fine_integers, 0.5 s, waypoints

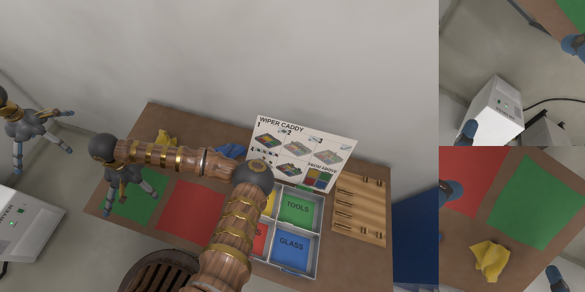R 445 133 242, -1 0 -100, 27 96 0, 167, tips 0 -94 179, 145 0 159, 0 93 179, -146 0 158. L 484 534 270, -1 0 -100, -8 -100 0, 168, tips 0 95 179, 146 0 158, 0 -93 179, -146 0 158. Base. Camera 257 -259 1090, 45 15 -88, 31 -95 0
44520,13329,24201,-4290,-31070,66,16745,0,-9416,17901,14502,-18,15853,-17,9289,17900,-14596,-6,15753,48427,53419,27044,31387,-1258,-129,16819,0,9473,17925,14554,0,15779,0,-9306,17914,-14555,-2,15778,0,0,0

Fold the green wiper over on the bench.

44620,13213,22541,-1683,-31352,6,13286,0,-8082,17901,14642,-19,15787,-17,6959,17894,-14564,-7,15719,48121,52603,25198,31030,-4949,-40,13556,0,8152,17927,14587,0,15749,0,-7172,17907,-14588,-2,15748,-2,-9,-1
